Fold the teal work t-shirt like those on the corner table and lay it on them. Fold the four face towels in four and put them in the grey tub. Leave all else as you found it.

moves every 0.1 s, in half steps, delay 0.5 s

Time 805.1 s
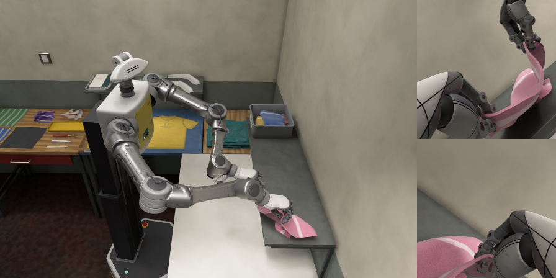C537 R574759458522597500597478500000t518546633i528557636m506559636r489551632e451704438 L558772504552584487418553520000t518453633i531444636m507444636r489449631e508731605

R474482534500500498500t503528486 L493466545502498506500t503471485e514476531
R476484532500500498500t503528486 L493468543502500506500t503471485
R478484532502500498500t503528486 L493468543502500506500t503471485
R476484532502498498500t503528486 L493470543t503471485
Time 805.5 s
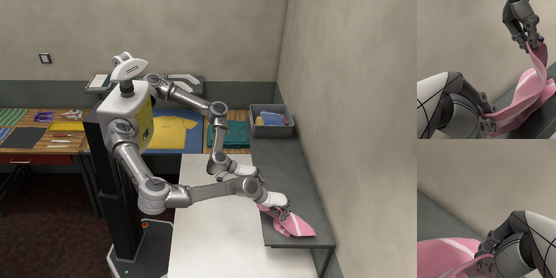C537 R572758462524597500597476500000t518546633i528557636m506559636r489551632e450703438 L557769509550586488417552520000t518453633i531444636m507444636r489449631e510730608

R476482534500498498500t503528486 L493468543500500506500t503471485
R474484534500500498500t503528486 L491470545502500506500t503471485e509478535
R475486542500500496500t503528486 L490472551502500506500t503471485e507482544
R474490552t503528486 L488478557t503471485e505488548
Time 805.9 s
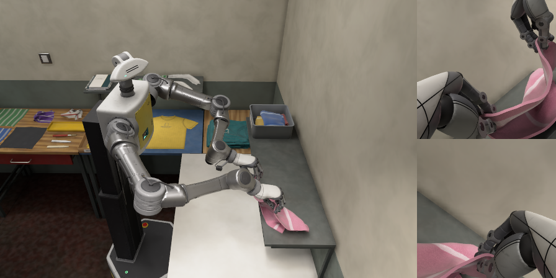C537 R567754468526597500597474499000t518546633i528557636m506559636r489551632e447703436 L555762518547588489415548521000t518453633i531444636m507444636r489449631e513725617

R472492558500498498500t503528486 L486484561500498504500t503471485e504490550
R472492558500498498500t503528486 L486484561500498506500t503471485
R472492558500498498500t503528486 L486484561502498506500t503471485
R472492558500498498500t503528486 L486484561502498506500t503471485
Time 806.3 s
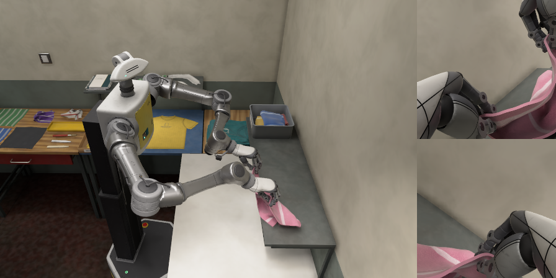C537 R562751475528596500596472499000t518546633i528557636m506559636r489551632e444703435 L554756527544589490413545521000t518453633i531444636m507444636r489449631e515722626

R472492556500498496500t503528486 L486484559t503471485
R472492558t503528486e517506507 L486484559502498504500t503471485e496486554
R472492558500498498500t503528486e519504511 L486484561502498506500t503471485e496480550
R472492558500498498500t503528486e519508509 L486484561t503471485e492486555
